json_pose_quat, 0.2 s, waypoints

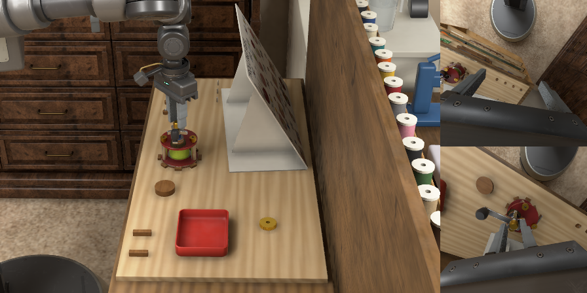R 465 -239 1005, 0 0 -100, -45 89 0, 27. L 308 76 1149, 0 0 -100, 0 100 0, 110. Base. Camera 243 -1721 1912, 18 82 -55, 98 -22 -1
{"right": {"position": [0.465, -0.239, 1.005], "rotation": [0.000, 0.229, -0.973, 0.000], "gripper": 0.027}, "left": {"position": [0.308, 0.076, 1.149], "rotation": [0.000, 0.000, 1.000, 0.000], "gripper": 0.110}, "base": [0.000, 0.000, 0.000]}

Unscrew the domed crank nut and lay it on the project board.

{"right": {"position": [0.466, -0.239, 1.002], "rotation": [-0.001, 0.230, -0.973, 0.000]}, "left": {"position": [0.307, 0.077, 1.149]}}
